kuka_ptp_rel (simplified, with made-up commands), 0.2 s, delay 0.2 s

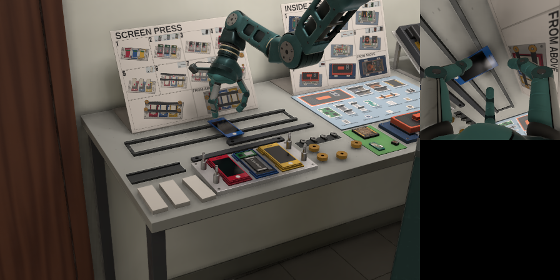R joints 34 29 67 36 -109 70, 482 -203 918, 5 -5 -100, -13 -99 5, 75, tips 0 -46 153, 40 23 152, -40 23 153. Torso joints 802. Base. Camera -69 1199 1596, 35 -82 -46, -92 -39 1

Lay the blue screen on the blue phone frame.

PTP_REL {A1 -0.27, A2 0.38, A3 -1.65, A4 -0.13, A5 0.85, A6 -0.09}
GRIP(75.5)
